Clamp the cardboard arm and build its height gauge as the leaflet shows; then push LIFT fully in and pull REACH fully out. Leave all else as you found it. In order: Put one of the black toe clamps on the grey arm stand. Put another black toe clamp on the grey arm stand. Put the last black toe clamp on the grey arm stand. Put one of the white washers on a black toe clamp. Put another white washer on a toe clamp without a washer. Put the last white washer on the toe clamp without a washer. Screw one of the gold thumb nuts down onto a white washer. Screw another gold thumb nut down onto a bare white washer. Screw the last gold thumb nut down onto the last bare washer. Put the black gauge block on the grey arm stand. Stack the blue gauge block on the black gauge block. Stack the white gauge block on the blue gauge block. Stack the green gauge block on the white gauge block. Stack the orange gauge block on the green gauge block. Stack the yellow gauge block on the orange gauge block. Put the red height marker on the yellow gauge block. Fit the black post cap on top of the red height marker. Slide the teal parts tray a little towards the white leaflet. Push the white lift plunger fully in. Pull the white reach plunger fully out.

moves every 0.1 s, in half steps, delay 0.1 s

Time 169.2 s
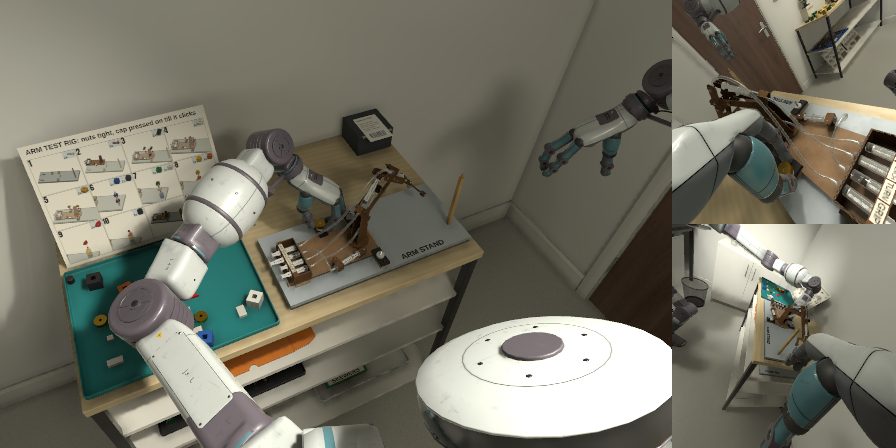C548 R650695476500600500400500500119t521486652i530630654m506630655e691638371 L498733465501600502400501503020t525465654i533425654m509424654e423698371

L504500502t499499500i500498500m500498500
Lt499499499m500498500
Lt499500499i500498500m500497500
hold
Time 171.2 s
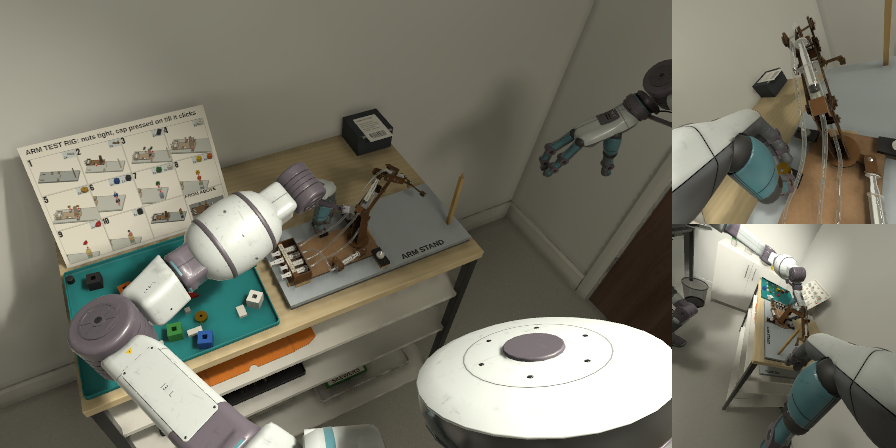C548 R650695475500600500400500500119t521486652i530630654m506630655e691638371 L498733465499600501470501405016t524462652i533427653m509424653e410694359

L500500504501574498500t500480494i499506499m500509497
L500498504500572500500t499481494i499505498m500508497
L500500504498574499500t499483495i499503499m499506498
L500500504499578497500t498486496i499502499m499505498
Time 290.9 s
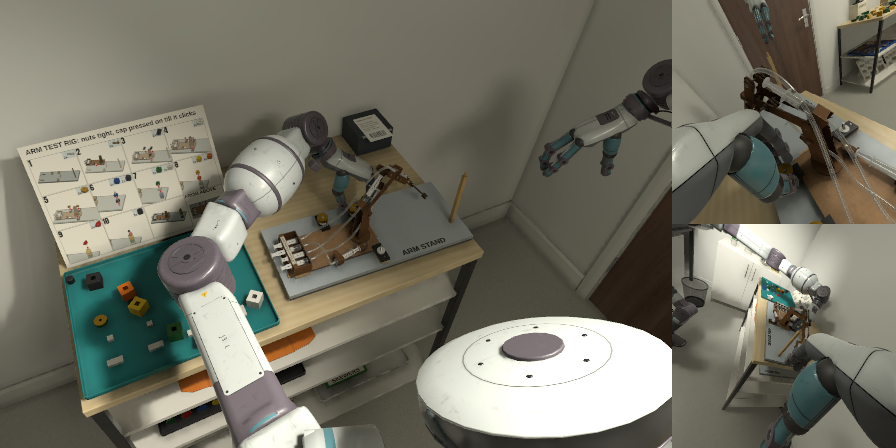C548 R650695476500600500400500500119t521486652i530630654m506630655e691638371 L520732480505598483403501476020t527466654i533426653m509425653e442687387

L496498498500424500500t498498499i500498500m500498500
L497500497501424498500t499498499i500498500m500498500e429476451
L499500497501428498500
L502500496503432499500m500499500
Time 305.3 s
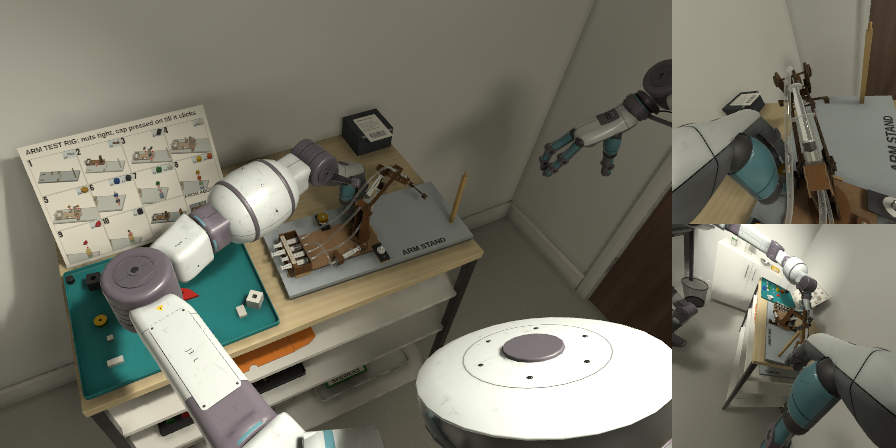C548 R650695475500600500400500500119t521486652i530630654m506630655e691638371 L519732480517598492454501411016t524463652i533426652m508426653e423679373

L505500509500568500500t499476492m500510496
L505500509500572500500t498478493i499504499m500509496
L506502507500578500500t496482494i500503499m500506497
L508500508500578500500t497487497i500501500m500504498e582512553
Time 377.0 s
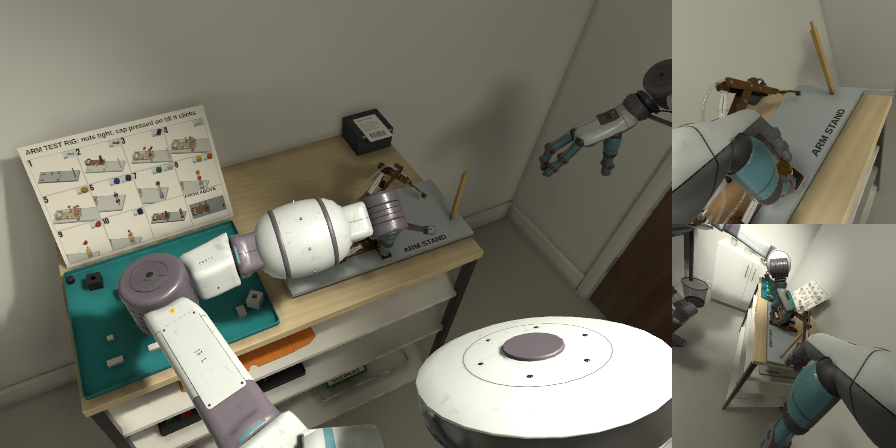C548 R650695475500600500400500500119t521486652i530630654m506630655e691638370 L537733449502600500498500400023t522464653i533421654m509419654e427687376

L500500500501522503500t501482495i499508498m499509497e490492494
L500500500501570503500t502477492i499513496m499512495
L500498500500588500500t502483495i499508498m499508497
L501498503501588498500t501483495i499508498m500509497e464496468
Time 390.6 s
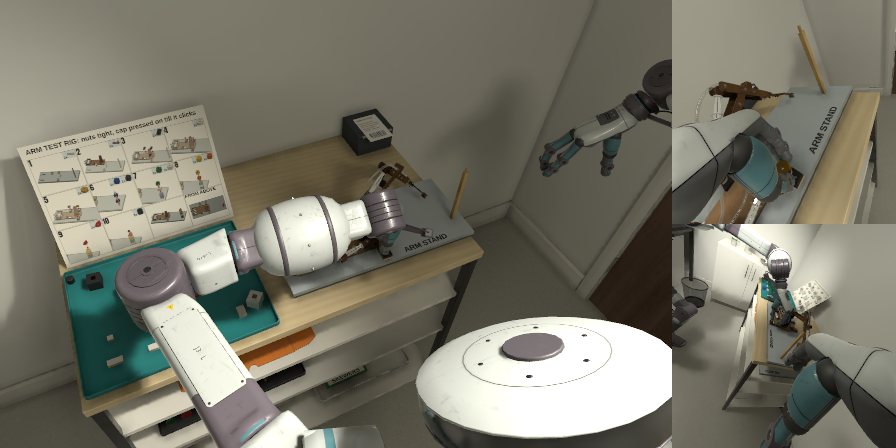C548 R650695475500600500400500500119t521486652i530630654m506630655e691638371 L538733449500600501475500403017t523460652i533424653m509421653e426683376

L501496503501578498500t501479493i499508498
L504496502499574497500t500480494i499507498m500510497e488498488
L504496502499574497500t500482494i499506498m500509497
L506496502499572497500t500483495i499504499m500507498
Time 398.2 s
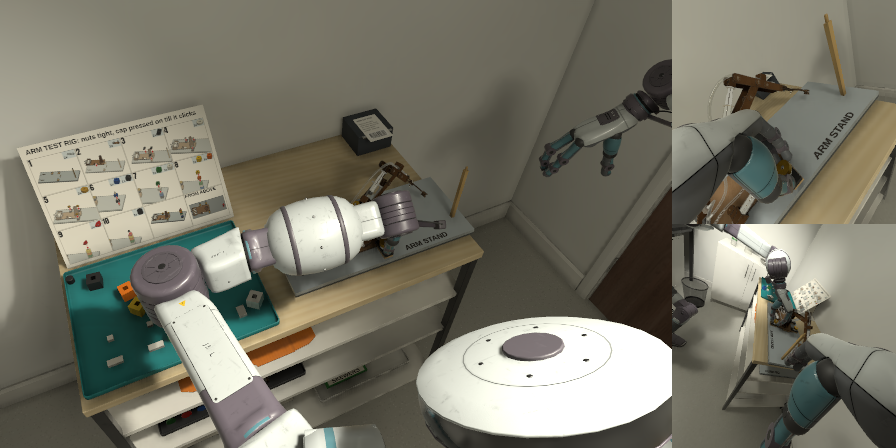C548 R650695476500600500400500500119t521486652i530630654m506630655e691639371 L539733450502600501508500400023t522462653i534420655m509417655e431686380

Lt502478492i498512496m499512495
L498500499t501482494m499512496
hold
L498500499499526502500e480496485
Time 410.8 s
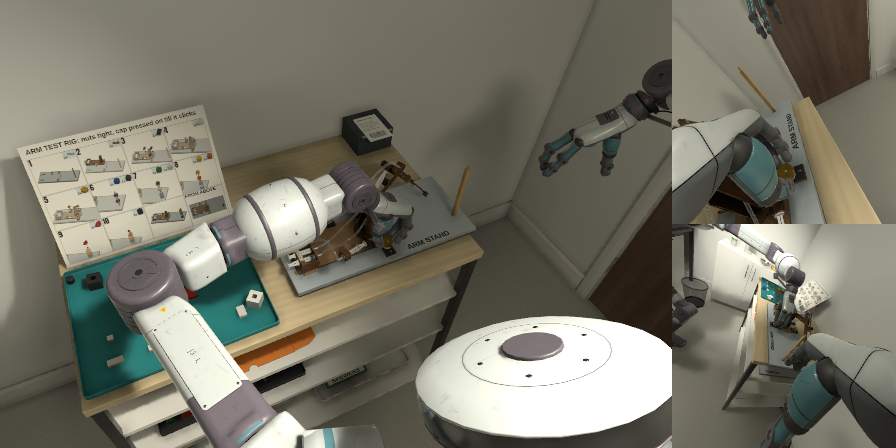C548 R650695476500600500400500500119t521486652i530630654m506630655e691638371 L540733452501600501421501438024t519467653i533423653m509423653e424682374

L503500499502448501500t506492499
L503500499502448501500t500497500i501498501m500498502
L500500500500448500500t499496499i500498501m500498501
L502500501500452500500t499488497i500502499m500502499e519494517
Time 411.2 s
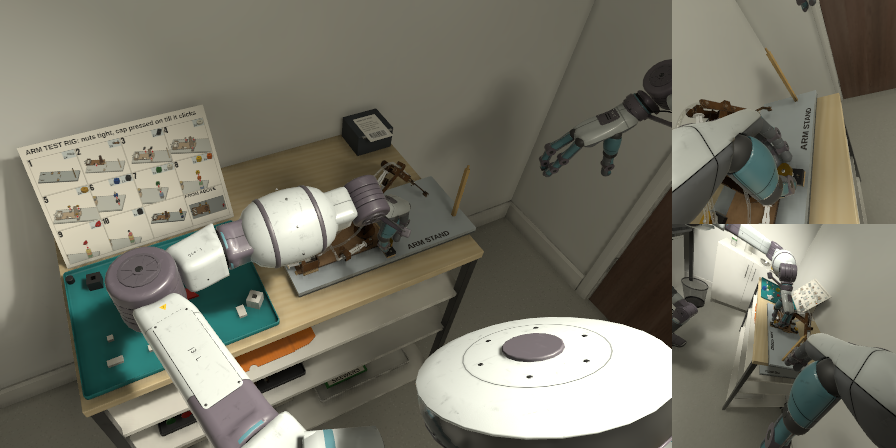C548 R650695475500600500400500500119t521486652i530630654m506630655e691638370 L540733452501600500451501413023t522466653i534422654m509422654e424680375

L502500501501470503500t502477493i499509497m500508496
L502500501501488503500t504470490i498512496m500512495
hold
L501500503500504500500m499511496
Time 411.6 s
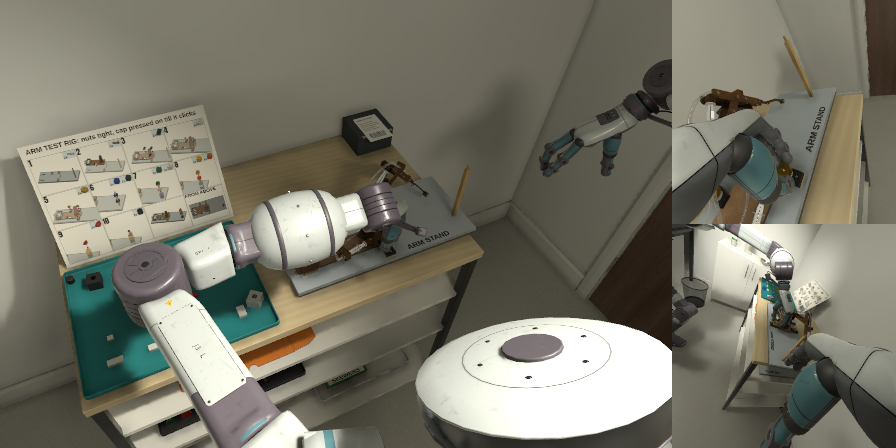C548 R650695475500600500400500500119t521486652i530630654m506630655e691639371 L540733451501600501468501405017t520463652i533426652m509423652e426680376

L503500503500520500500
L503500503500534500500
L503500503500542500500t504472490
L503500503500546500500e492496492
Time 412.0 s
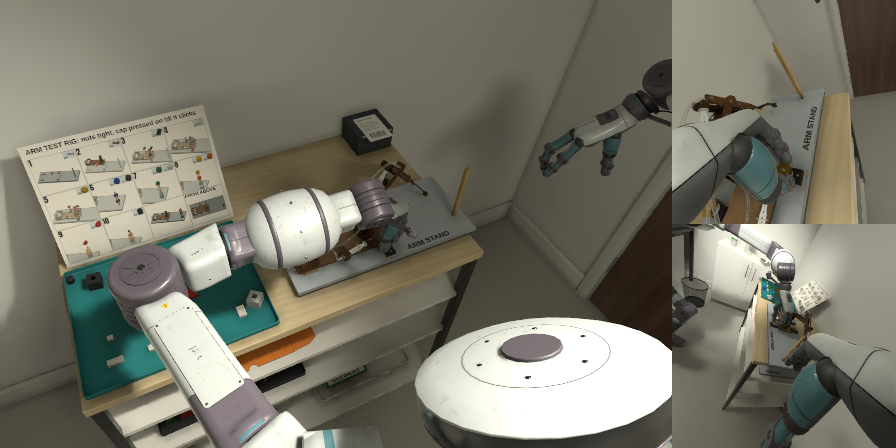C548 R650695475500600500400500500119t521486652i530630654m506630655e691639371 L540733451501600500452501412016t522462652i532426653m508425652e424680375

L505500504500546500500
L506500502501546498500t499473491i499508498m500508497
L506498502501546498500t496472490
L508498501501546498500
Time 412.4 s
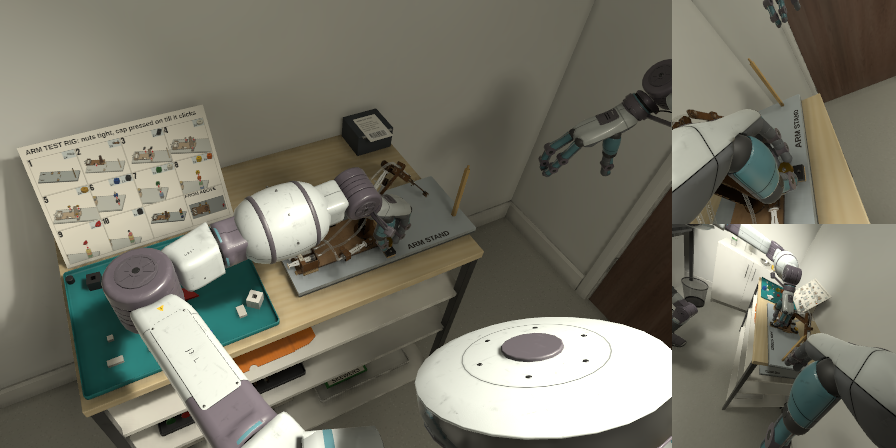C548 R650695475500600500400500500119t521486652i530630654m506630655e691638371 L540733452500600501426501433015t528461652i533426653m508427652e423680374

L510498502500546500500t493474490i499510496e511510509
L510498502500548500500e516510513
L508498501500548500500t490473490e518516514
L505498504501546498500i499507498e525518519
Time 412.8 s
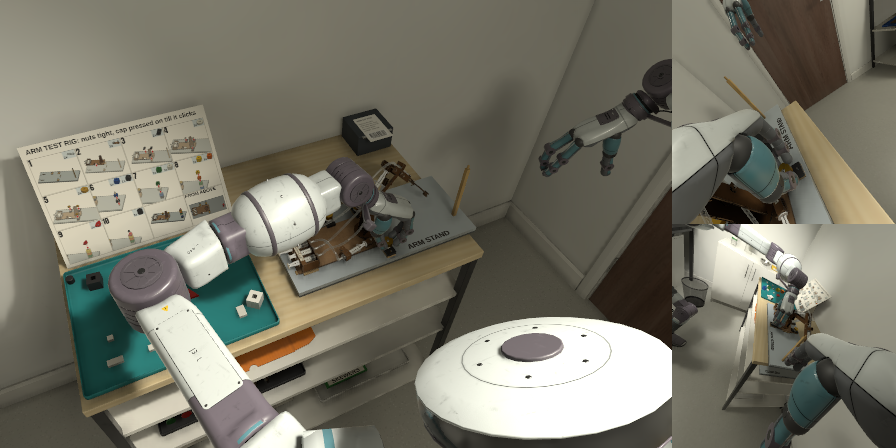C548 R650695475500600500400500500119t521486652i530630654m506630655e691638370 L541733451500600501408501461013t528461652i533428652m508427652e425682375

L504498506499546497500
L504498506500544500500t488475490i500504499
L504498506500528500500
L505498504500512500500t485477491
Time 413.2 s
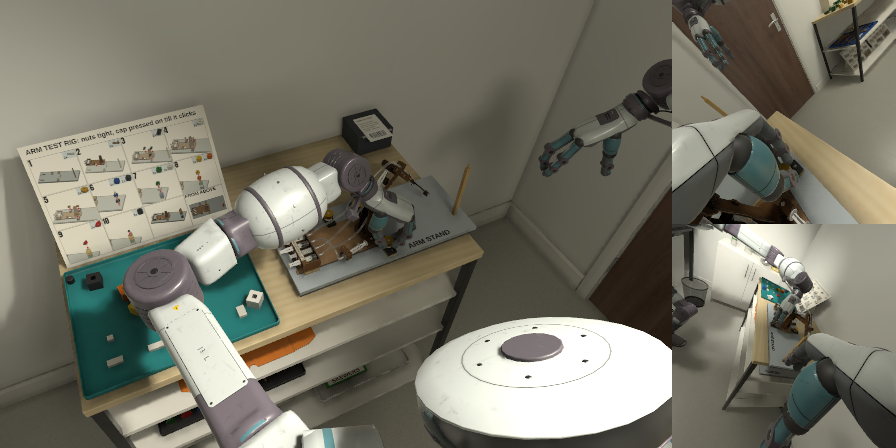C548 R650695475500600500400500500119t521486652i530630654m506630655e691638370 L541733452501600501400501491011t530459652i533429652m507426653e429686378

L505498504
Lt483478491i499503499m501509496
Lt495485495i499502499m501507497
Lt495494498i500501499m500502499
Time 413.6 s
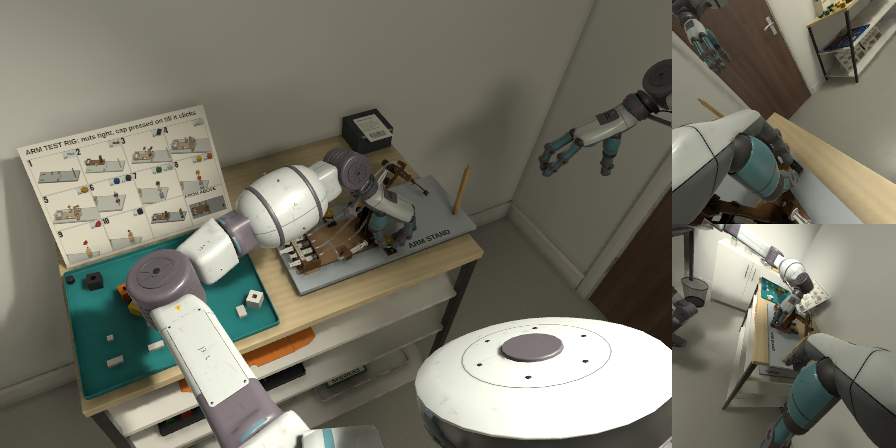C548 R650695475500600500400500500119t521486652i530630654m506630655e691638371 L541733452501600501400501493011t530459652i533429652m508425653e430687379

Lt499500500i501500500m499500500
Lt499500500i500499500m499499500
Lt498500499m500498500
Lt498500499i500498500m500498500
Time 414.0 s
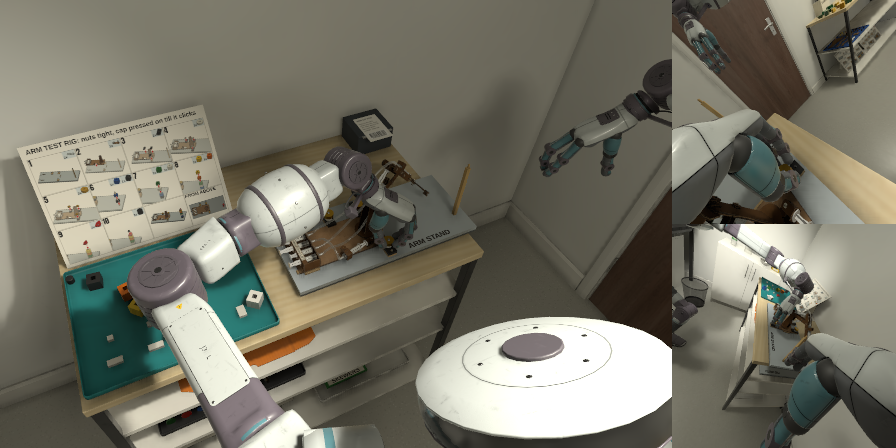C548 R650695475500600500400500500119t521486652i530630654m506630655e691638370 L541732452501600501400501493015t532462653i533428652m507425653e430687379

Lt497501499i500497500m500497500
Lm500498500
hold
Lt496499500
Lt496498500
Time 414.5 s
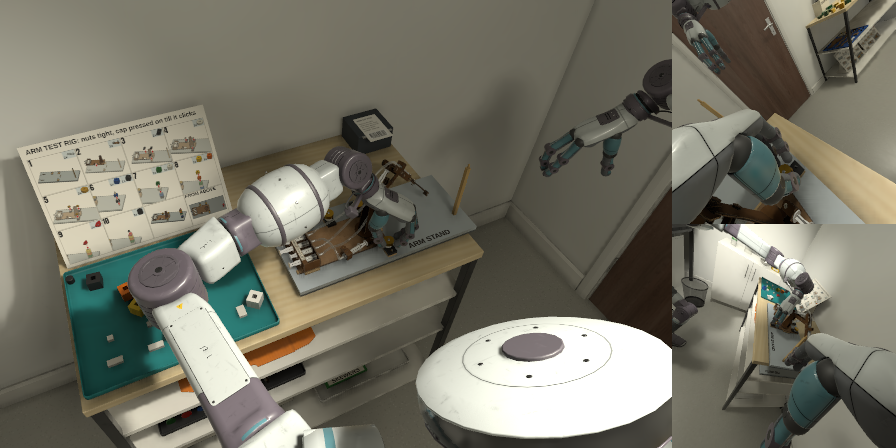C548 R650695475500600500400500500119t521486652i530630654m506630655e691638370 L541732452501600501400501494020t531464652i533425652m507422653e430687379

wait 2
L502500505500482500500
L503500508500462500500t496497499e481480488
L502500505500454500500
L503500503500454500500
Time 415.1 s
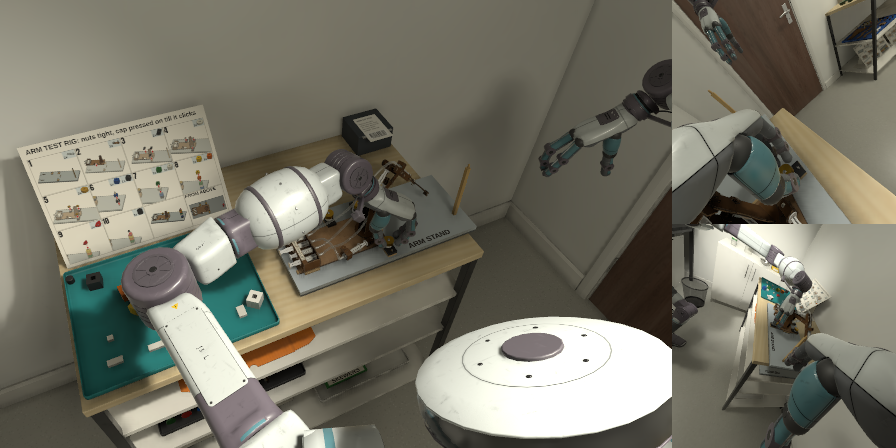C548 R650695475500600500400500500119t521486652i530630654m506630655e691638371 L541732453501600501403501475021t530465652i533425652m507422653e429685378

L501500503500454500500t497494499
L501500503500454500500e485476489
L502500501501456498500t499493499
L503500499503456499500t493499500i500494502m502497502
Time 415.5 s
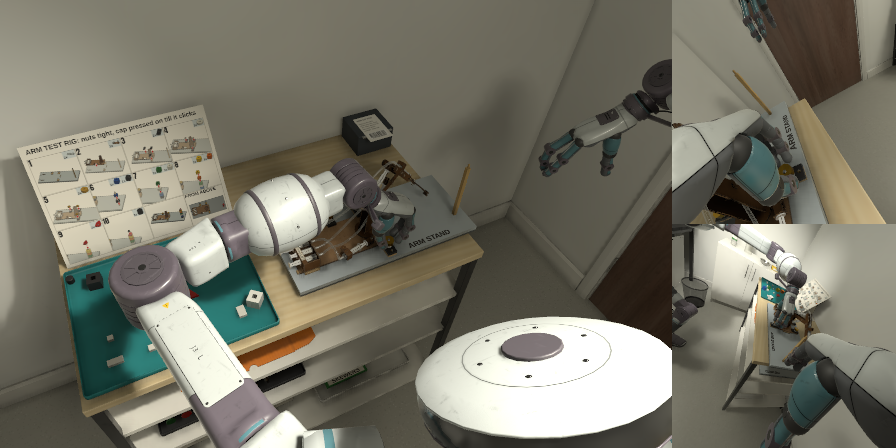C548 R650695476500600500400500500119t521486652i530630654m506630655e691638371 L541732453501600500417501444022t527466653i533425652m507422653e425680376

L503502499502454501500t495498500
L502502501500456500500t498491498i500498501m501501500
L502500501500472500500t501482496i499506499m500506498e505490504
Lt503472491i499511497m499511495
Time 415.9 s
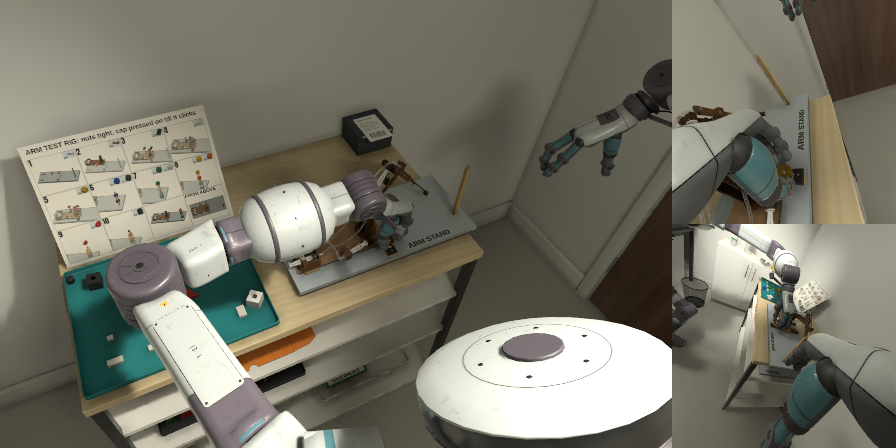C548 R650695475500600500400500500119t521486652i530630654m506630655e691638370 L541733453501600500439501421025t520466653i533421654m509421654e424678375

L501500503t504471491i499510497m500510496
L503500503502504501500t504471490i499508497m500510496
L503500503502520501500
L505500504500538500500i499507498
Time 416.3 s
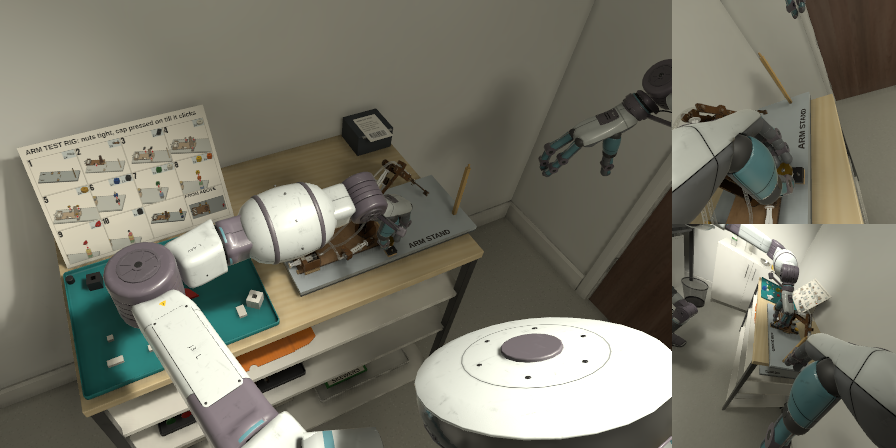C548 R650695475500600500400500500119t521486652i530630654m506630655e691638371 L541733452501600501438501421017t521463652i533427652m509424652e424677375

L505500504500544500500
L506500502500546500500t501472490
L507500503500548500500t498472490
L508500501500548500500e513514510
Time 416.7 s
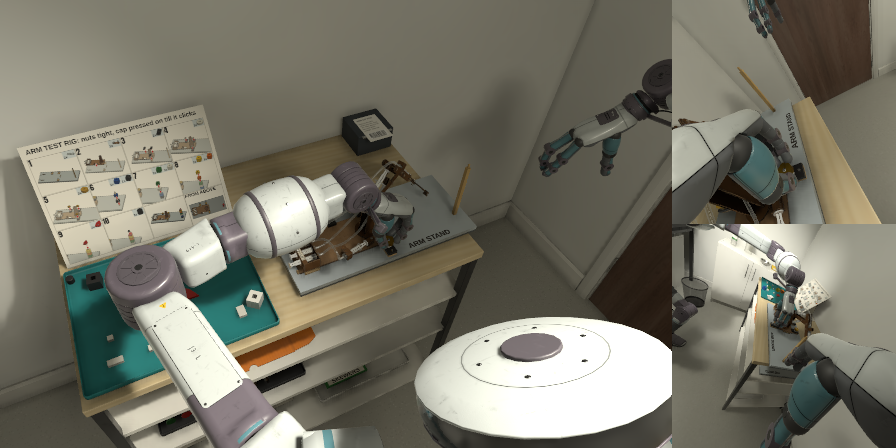C548 R650695475500600500400500500119t521486652i530630654m506630655e691638371 L541733453500600501417501445016t527462652i533426653m509426652e424679375

L508500501499548497500e518514514
L507500505499548497500t494472490m500507497
L507500505500548500500
L507500505500544500500t491473490
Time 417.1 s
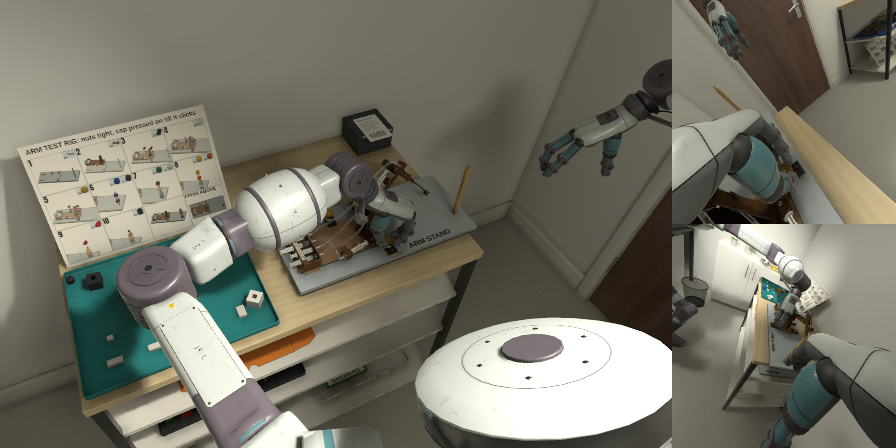C548 R650695475500600500400500500119t521486652i530630654m506630655e691638370 L541732452501600501403501477014t529461652i533427652m509426652e427683377

L506500502500528500500
L506500502500512500500t487475490
hold
Lt485475490
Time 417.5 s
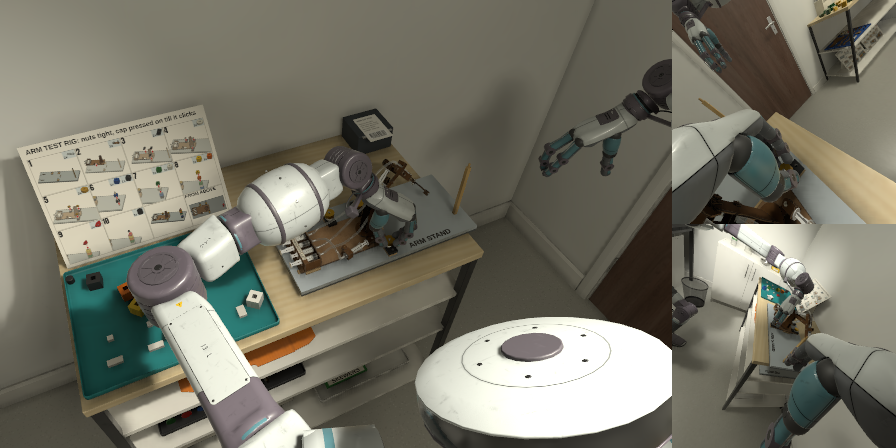C548 R650695475500600500400500500119t521486652i530630654m506630655e691638371 L541732453501600501400501492013t531460652i533428652m508426652e430685379

Lt490482494i499505498m500505498
Lt496494498i500502499m500502499
Lt500501500i500499500m500499500
hold
Lt499500500i500498500m500498500
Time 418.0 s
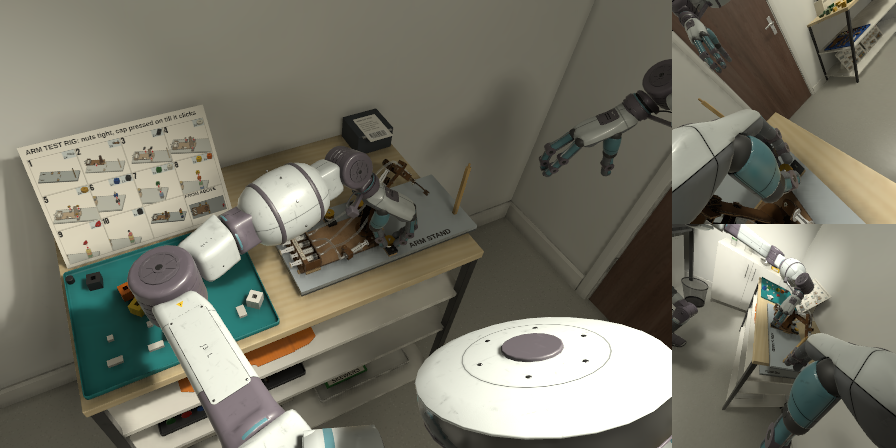C548 R650695475500600500400500500119t521486652i530630654m506630655e691638370 L542732453501600501400501493015t532462653i533427652m508426652e431686380

Lm500498500
L501500503t498500499i500498500m500498500
hold
Lt497499499
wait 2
Lt494503500i500494501m500494501
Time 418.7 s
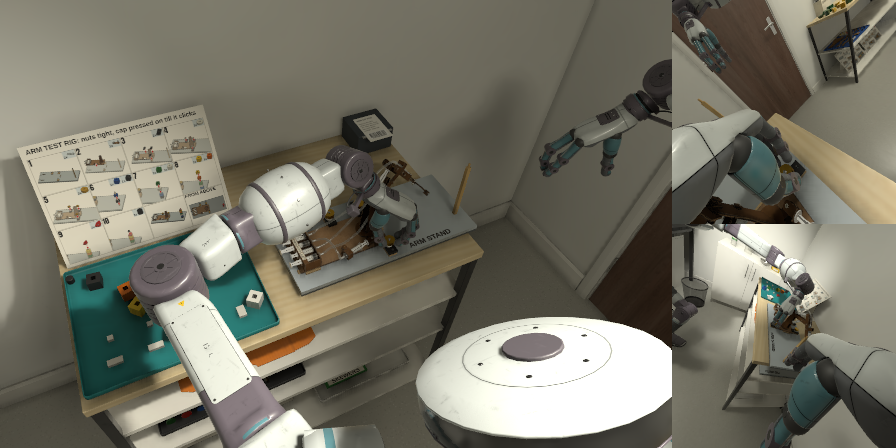C548 R650695475500600500400500500119t521486652i530630654m506630655e691638370 L542732453501600501400501493020t533465652i533425652m508423652e431686380

Lt489505501i500492502m500492502
Lt487506501i501492502m501493502
Lt487504500i501495501m501496501
Lt493502500
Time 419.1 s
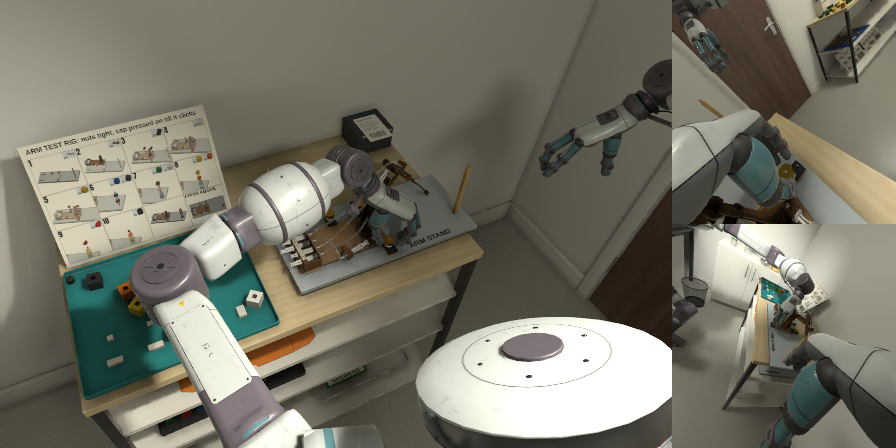C548 R650695476500600500400500500119t521486652i530630654m506630655e691638370 L542732453501600501400501493033t521470653i533417654m509416654e431686380

Lt501500500i500498500
Lm500499500
Lt504499500
hold
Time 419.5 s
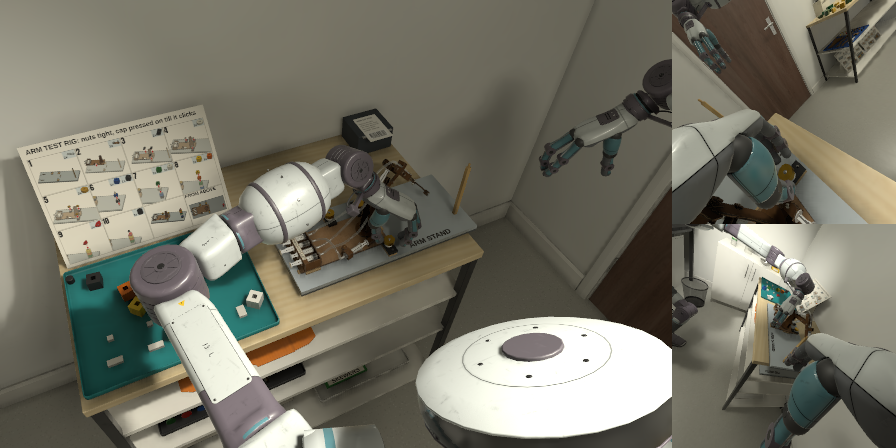C548 R650695476500600500400500500119t521486652i530630654m506630655e691638370 L542732453501600501400501493036t520471653i534414654m509414654e431686380

L498502499500494500500
L496504500500482500500
L495502502499470502500e483484489
L497500503499466502500
